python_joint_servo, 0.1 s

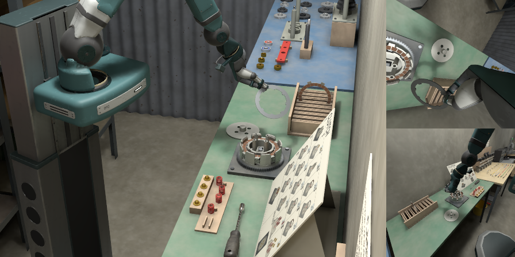R joints -57 30 123 -11 -114, 385 427 193, 83 27 -49, -55 48 -68, 0, tips 16 40 123, 17 51 125, 6 45 63. Torso joints 774. Base. Camera 1182 -1097 1041, -50 71 -50, 83 56 -2
arm.servo_j([-0.989, 0.529, 2.154, -0.191, -1.996])
arm.gripper.move(0.000)
arm.move_thumb(0.016, 0.040, 0.123)
arm.move_index(0.017, 0.051, 0.125)
arm.move_middle(0.006, 0.045, 0.063)
torso.move(0.774)
base.move(0.000, 0.000, 0.000)

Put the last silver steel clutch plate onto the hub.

arm.servo_j([-0.963, 0.535, 2.285, -0.328, -2.377])
arm.gripper.move(0.001)
arm.move_thumb(0.017, 0.052, 0.119)
arm.move_index(0.018, 0.039, 0.121)
